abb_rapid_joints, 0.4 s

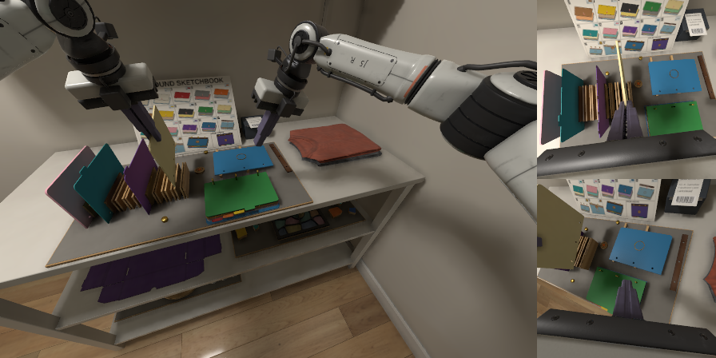R joints 102 15 -88 58 -73 75 -157, 625 -12 177, 20 40 -89, 38 -87 -31, 0. L joints 100 40 -73 82 78 -99 54, 599 261 217, 36 3 -93, 25 -97 6, 3. Torso joints 282. Base. Camera 154 -6 439, 75 -5 -66, -7 -100 0
T_ROB_R: MoveAbsJ [102.3,15.3,-88.3,58.1,-73.4,75.4,-156.7], vmax, fine, tool0;
T_ROB_R: g_MoveTo 0.0;
T_ROB_L: MoveAbsJ [99.7,40.4,-73.0,82.0,78.4,-99.2,54.3], vmax, fine, tool0;
T_ROB_L: g_MoveTo 3.2;
Set_torso [281.6];
Set_base [0.0,0.0,0.0];

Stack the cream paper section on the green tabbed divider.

T_ROB_R: MoveAbsJ [102.4,15.3,-88.3,58.0,-73.4,75.5,-156.7], vmax, fine, tool0;
T_ROB_R: g_MoveTo 0.2;
T_ROB_L: MoveAbsJ [94.8,49.1,-68.3,94.5,75.3,-86.1,66.9], vmax, fine, tool0;
T_ROB_L: g_MoveTo 0.0;
Set_torso [280.6];
Set_base [-0.2,0.1,0.0];
